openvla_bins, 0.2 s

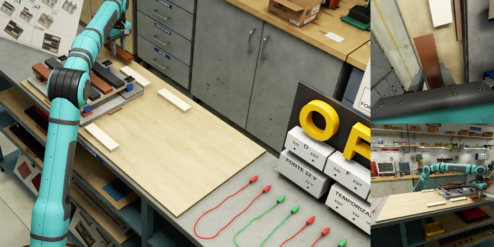R -283 -311 2161, -6 75 66, -73 42 -54, 37. Camera 2119, 5 -75 -66

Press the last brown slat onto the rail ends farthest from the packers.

121 113 102 128 127 127 63
